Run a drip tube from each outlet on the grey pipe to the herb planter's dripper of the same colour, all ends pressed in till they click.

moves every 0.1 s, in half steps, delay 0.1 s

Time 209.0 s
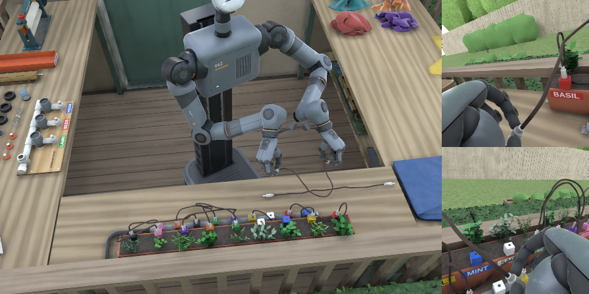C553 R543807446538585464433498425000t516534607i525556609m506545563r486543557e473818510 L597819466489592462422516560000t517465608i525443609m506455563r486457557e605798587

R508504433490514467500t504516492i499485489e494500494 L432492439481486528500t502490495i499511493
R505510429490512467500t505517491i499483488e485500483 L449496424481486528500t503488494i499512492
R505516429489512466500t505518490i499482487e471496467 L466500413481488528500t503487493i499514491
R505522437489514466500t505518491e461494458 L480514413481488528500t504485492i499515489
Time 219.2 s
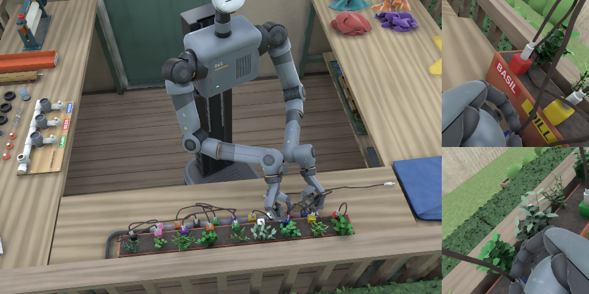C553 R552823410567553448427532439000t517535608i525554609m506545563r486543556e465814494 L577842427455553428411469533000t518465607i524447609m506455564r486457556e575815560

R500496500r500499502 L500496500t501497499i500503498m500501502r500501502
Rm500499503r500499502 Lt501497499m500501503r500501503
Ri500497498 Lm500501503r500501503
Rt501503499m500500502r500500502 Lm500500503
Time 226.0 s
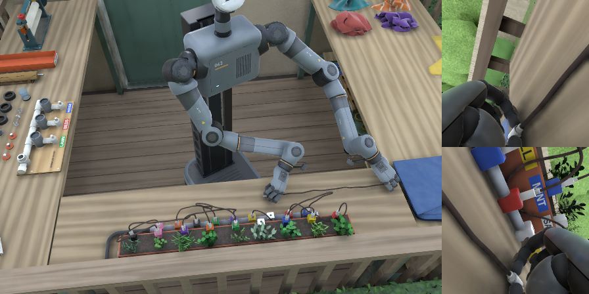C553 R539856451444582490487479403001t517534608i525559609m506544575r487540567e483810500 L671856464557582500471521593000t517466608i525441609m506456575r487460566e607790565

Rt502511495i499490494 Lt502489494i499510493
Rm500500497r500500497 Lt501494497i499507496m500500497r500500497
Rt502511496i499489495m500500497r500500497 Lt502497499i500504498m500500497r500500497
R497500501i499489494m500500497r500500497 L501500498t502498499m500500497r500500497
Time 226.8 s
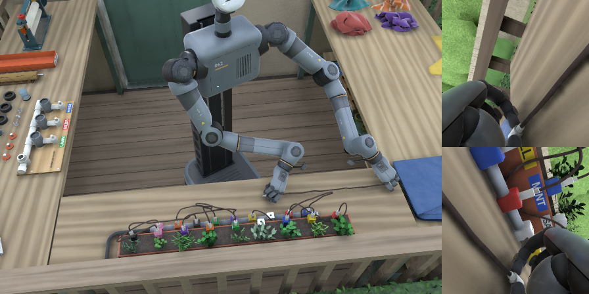C553 R539855451444582490487479403000t516536606i525558609m506544568r487540560e482810500 L671855464557582500471520593000t518465607i525442609m506456568r487460560e607790565

R498490499t502503499m500500497 L500490500
Rm500501498 L500494500
R500500500r500501499 L500498500i500506497m500499498r500499499
hold
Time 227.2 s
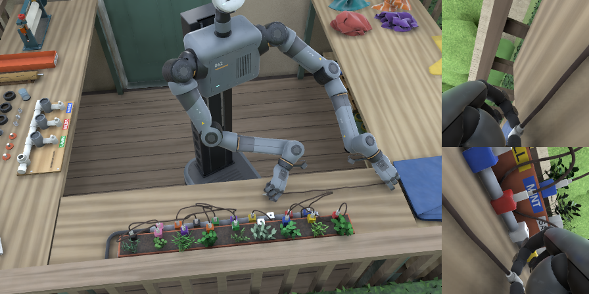C553 R539853451444582490487479403000t517535607i525558609m506544564r487541557e482810500 L671853464557582500471520593000t517465607i525442609m506456565r487459558e608789566

hold
hold
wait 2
R497488501493506488500t501505498i500494496r500501500 L497482501t501495498i500507496r500499499
R496474502488512475500t501507498i499492496e482518517 L493460500497498501500t501493497i499508495
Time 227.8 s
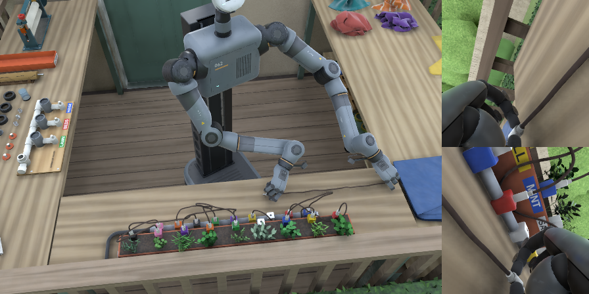C553 R539853451444582490487479403000t517535607i525558609m506545564r487542557e482810500 L671853464557582500471520593000t517465607i525442609m506455563r487458557e608789566

R495466504484516470500e484522528 L491442499491492511500t501492496i499509494
R495460504484516470500t502508497i499491495e488520530 L487434501484486521500t501493497i499509495
R494454501484516470500e489516528 L474428500479484525500t502492496i499510494
R493450500484516470500t502509496i499490493e490514527 L456432498479484525500t502493497i499509495
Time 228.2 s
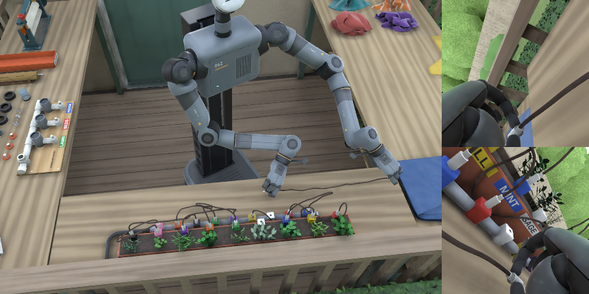C553 R539846451460591486472473408000t517535607i525558609m506545564r486543557e478814504 L669841463551586497464524590000t516464607i525442609m506455563r486457556e612784571

R490446501484518470500t503511495i499488492e491514528 L439442494479482525500t502492496i499509494
R484444502484518473500t503513494i499486491e494512527 L428456494481482526500t503490496i499511493
R483442501484516473500t503511495i499488492m500500499e494512524 L419470493480484527500t503488495i499513492
R483444501484516470500t503513494i499486491e491510521 L416478493479484525500t504487494i499514491
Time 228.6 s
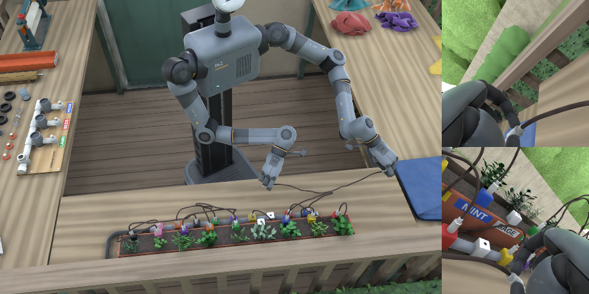C553 R537834451478595479455471416000t516535607i525558609m506545564r486543557e476817510 L656829462535593489448529580000t516464607i525442609m506455563r486457556e614782577

R478444500484516470500t504514493i499485490e490508520 L415488495479482525500t504485492i499516489
R474446500484516473500t504516492i499483488 L416488493479482525500t505483491i499518488
R469448499483518472500t504512494i499487491r500500499 L412488493480484527500t504485492i499516489
R467452495484518470500 L413488494480484527500t504489495i499512492m500500499e484528502
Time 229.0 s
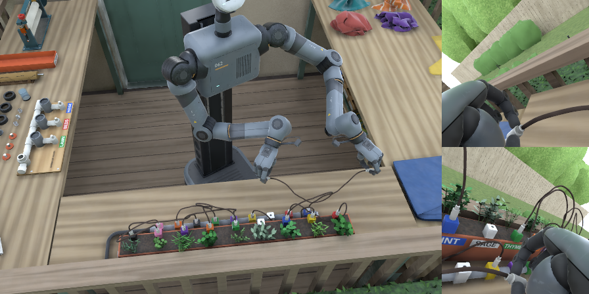C553 R533821451496595469439473426000t515536606i525557609m506545563r486543557e474819515 L638825461519595477433530568000t516464607i525442609m506455563r486457556e612787579

R467456485485516471500t504507497i499491494e482506495 L413490494479484525500t503493497i499509494r500500499e481530500
R471458474484516473500t504506498i500492495e482502484 L414490492479484525500e476534496
R477466461483516472500e488498482 L414490492481482526500e471538493
R483474453484516470500 L414490492481482526500t503493497m500500501r500500501e468540491
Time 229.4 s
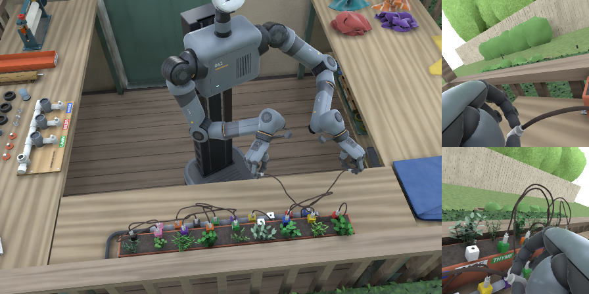C553 R527811447512589457425480437000t516536606i525557609m506545563r486543556e470820514 L618822459505593463420525554000t516464607i525442609m506455562r486457556e607794580

R489484447484516470500 L414490489479484525500e465540487
R494492443484516470500t503508497i499491494 L413490486478484526500e462540482
R499500442485516471500r500500501 L417490477478484526500e456538472
R502506442484518470500 L422492466479484525500e453536462
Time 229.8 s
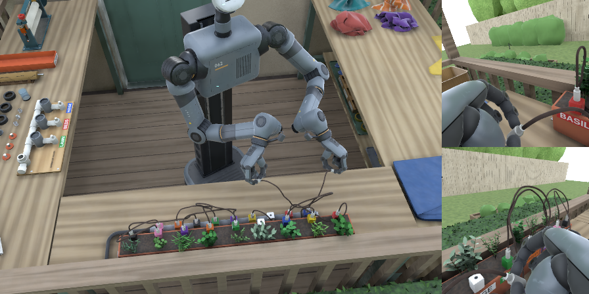C553 R524806436525579444415491449000t516536607i525557609m506545563r486543556e469820512 L600819456493586449410516540000t517465607i525442609m506455563r486457556e600803577

R501516443484518470500 L435496450479484525500e451528451
R501524448483516472500t503509496i499489493 L447504439479484525500e451522447
R501532458484516470500t503511495i499488492e488502497 L461530443479484525500e451522461
R500538467484516470500t504513494i499486490e479502489 L472560458478484526500t503490496i499511493e452526483
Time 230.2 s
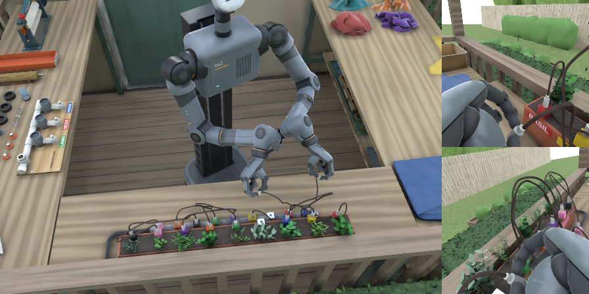C553 R525808423532566432408504461000t516536607i525557609m506545563r486543557e470820511 L585817446485575435404504526000t517465607i525442609m506455563r486457556e589809567

R501540477484516470500t504512495i499487491e477504495 L484574480478484526500t503488494i499513491e457528508
R500538486484514473500t503507497i499491494r500500499 L492576497478482526500t504486493i499515490e460530522
R500532493490510482500t503506498i499492495 L497566508478482526500t503487494i499514491e463526528
R501530496 L498556511480484523500t503492497i499510494m500500499r500500499
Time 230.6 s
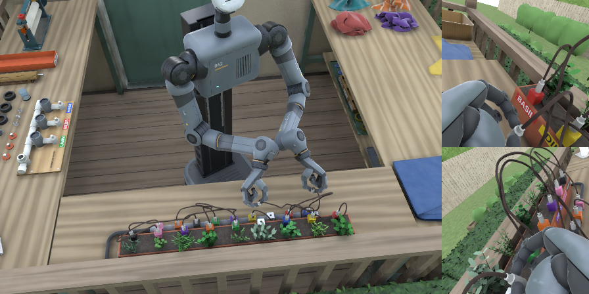C553 R525815417536549421407520470000t516536606i525557609m506545563r486543557e466821511 L581830439481560422402488515000t517464607i525442609m506455563r486457556e580815567

R502524497 L499542509488492514500t503493497i499509494
R499518497 L499532504
R500510500 L499516502
R500506500 L499506502500500500500
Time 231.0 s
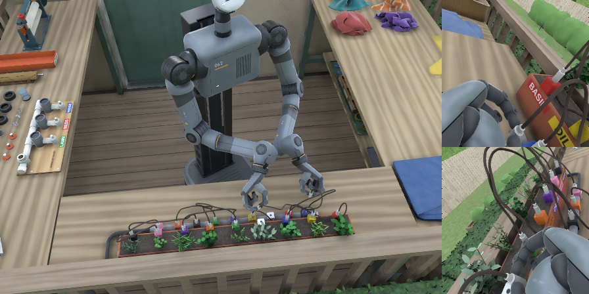C553 R525820416536547419407523472000t516536607i525557609m506545563r486543556e466821512 L581839441481550416403478509000t517465607i525442609m506455563r486457556e575818571

hold
hold
hold
hold
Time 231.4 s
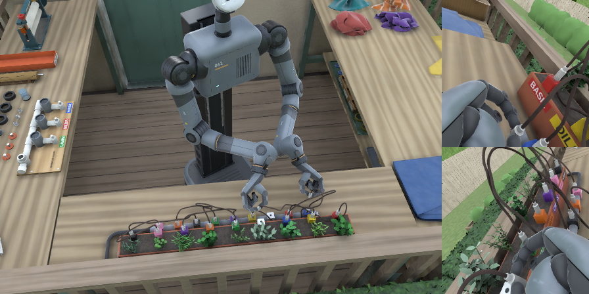C553 R525821416536547419407523472000t516536607i525557609m506545563r486543556e465821512 L580840441481550416403478509000t517465607i525442609m506455563r486457556e574819572

hold
hold
hold
hold
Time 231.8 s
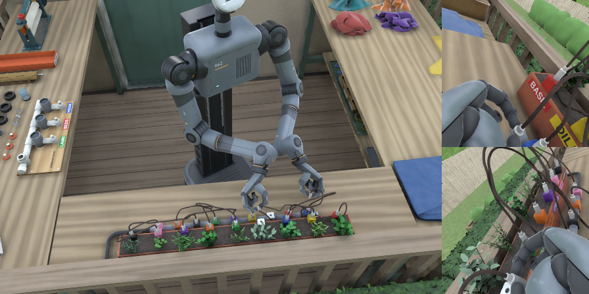C553 R525821416536547419407523472000t516536607i525557609m506545563r486543556e465821512 L580840441481550416403478509000t517465607i525442609m506455563r486457556e574819572

hold
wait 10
R501502498
R504502491497500498500
R506502480494500494500
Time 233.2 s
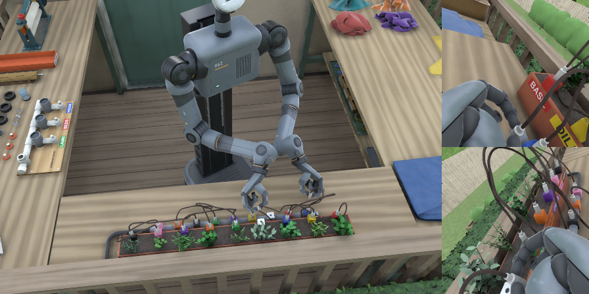C553 R525821416536547419407522472000t516536607i525557609m506545563r486543556e465821512 L580840441481550416403478509000t517465607i525442609m506455563r486457556e574819572

R505504474494500491500
R506506473494500491500
R507504474495500492500
R506504476494500494500
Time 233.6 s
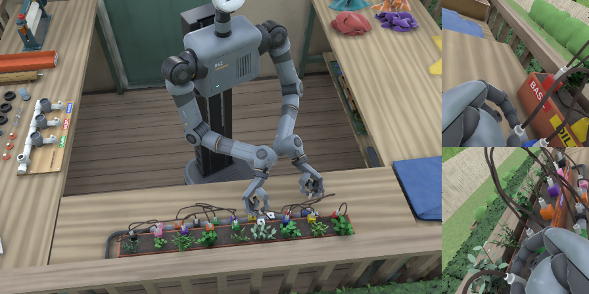C553 R527821411538542417408526471000t516536607i525557609m506545563r486543556e466820510 L580840441481550416403478509000t517465607i525442609m506455563r486457556e574819572

R505510482493500493500
R503514488494500491500
R502510494t504506498i499491494r500500501 L500502500
hold
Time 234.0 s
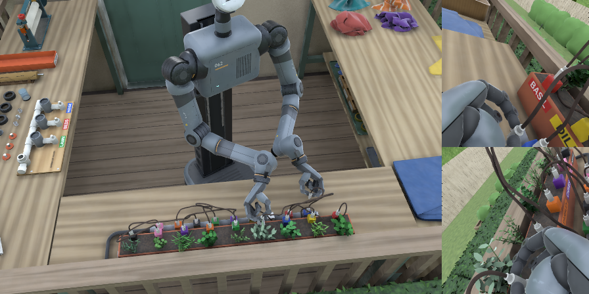C553 R528822407540536416410530470000t516536607i525557609m506545563r486543556e466819508 L580840441481550416403478509000t517465607i525442609m506455563r486457556e574819572

hold
hold
hold
hold
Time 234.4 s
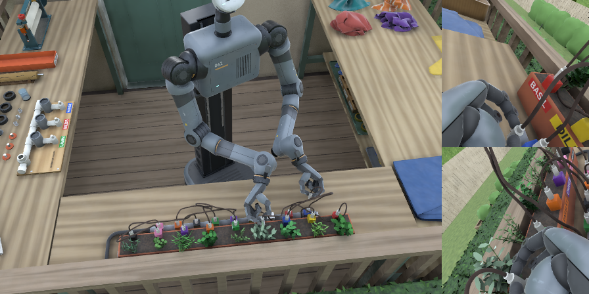C553 R528822406541535416410530469000t517535607i525557609m506545563r486543557e466819508 L580840441481550416403478509000t517465607i525442609m506455563r486457556e574819572

hold
hold
hold
hold
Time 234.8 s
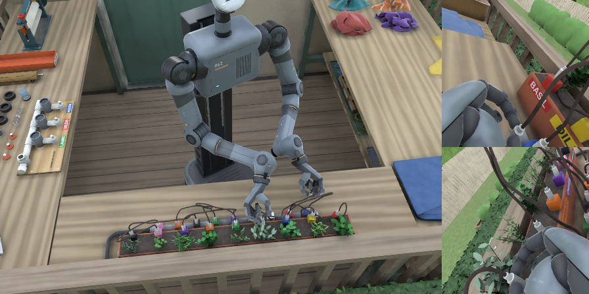C553 R528822406540535416410530469000t517535607i525557609m506545563r486543557e466819508 L580840441481550416403478509000t517465607i525442609m506455563r486457556e574819572

hold
hold
hold
hold
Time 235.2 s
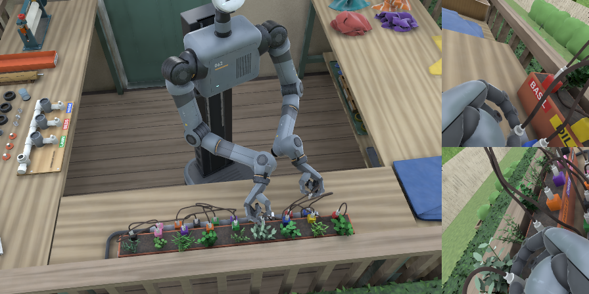C553 R528822406540535416410530469000t517535607i525557609m506545563r486543557e466819508 L580840441481550416403478509000t517465607i525442609m506455563r486457556e574819572

hold
hold
hold
hold
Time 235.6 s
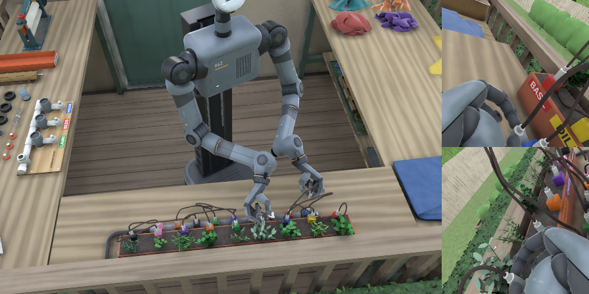C553 R528822406540535416410530469000t517535607i525557609m506545563r486543557e466819508 L580840441481550416403478509000t517465607i525442609m506455563r486457556e574819572

R498504499
R497506498
R497506498
R498508499
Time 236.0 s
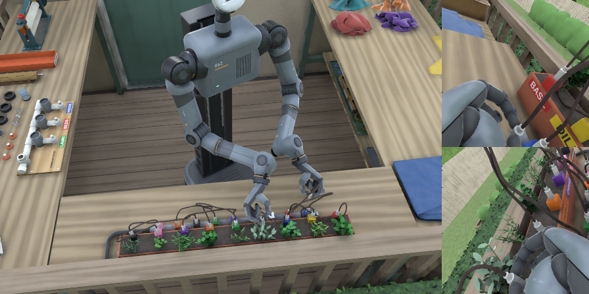C553 R528823406541535416410530469000t518535607i525557609m506545563r486543557e466819508 L580840441481550416403478509000t517465607i525442609m506455563r486457556e574819572

R498512499t502507497
R500514500t502508497i499491494
R499512502t502510496i499489493
R499512504t502512495i499488491
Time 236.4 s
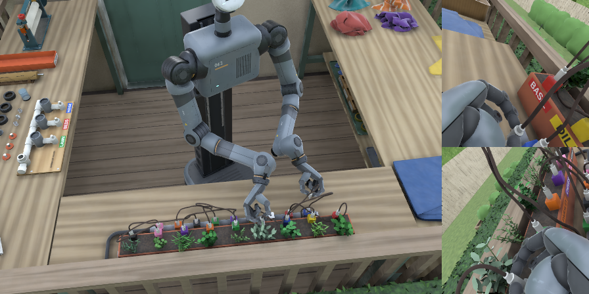C553 R528823407540535415410530469000t517535607i525557609m506545563r486543557e466820508 L580840441481550416403478509000t517465607i525442609m506455563r486457556e574819572

R501510506502498501500t503514494i499486490
R501508506503498502500t503510496i499489492r500500499
R501508503507500504500t503507498i500491494
R501508503510500507500t503508497i499489493
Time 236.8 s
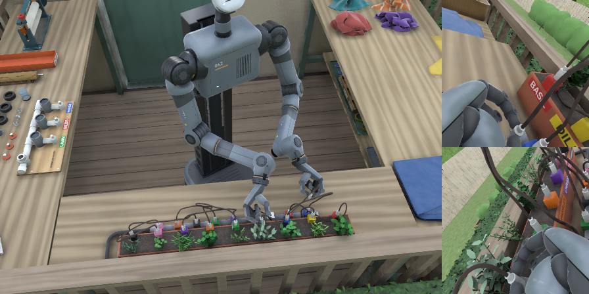C553 R528825407541536416410530469000t516535607i525557609m506545563r486543557e465820509 L580840441481551416403478509000t517465607i525442609m506455563r486457556e574819572

R501508503t503510496i499488492
R501506503504500501500t504512494i499486490
Rt504514493i499485489r500500501
Rt505516492i499483487
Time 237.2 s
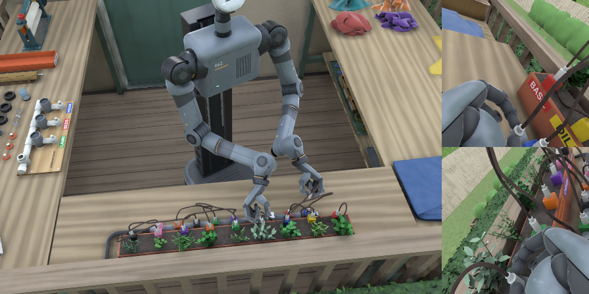C553 R528826407540541418409529471000t516535607i525557609m506545563r486543556e467820509 L580840441481550416403478509000t517465607i525442609m506455563r486457556e574819572

Rt504513494i499486490 Lt503494498i499509493m500500501r500500501
R500506500t501504498i499495497r500500499
R500508500t500499500i500501500r500500499
Rt500498500
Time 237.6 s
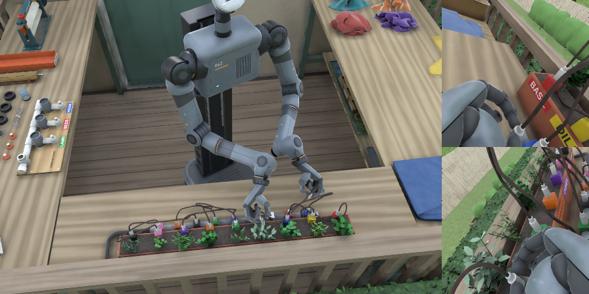C553 R528826407540542418409529471000t516535607i525557609m506545563r486543556e467820509 L580840441481550416403478509000t518465607i525442609m506455563r486457556e574819572

Rt500498500i500502500
R500500500504500501500t500498500i500503500
R500492500509500501500t500496500i500505500
R498480499515500503500t500497500
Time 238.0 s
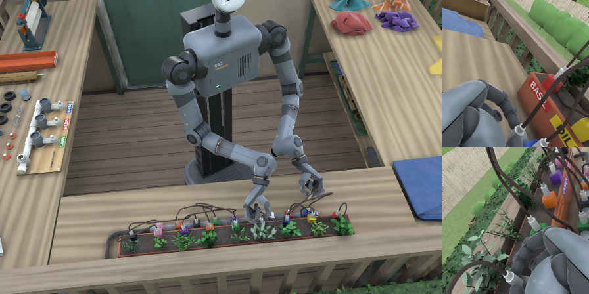C553 R528827407540543419409529471003t516533607i525560609m506545563r486543556e467820509 L580840441481550416403478509001t518466608i525443608m506455563r486457556e574819572

R498476499519498503500t501498500m500499505r500498504e517490485
R500484500514498500500m500500506r500497506e512492486 Lt501491496i499508495
Rm500501507r500498507
Rm500500506r500499506
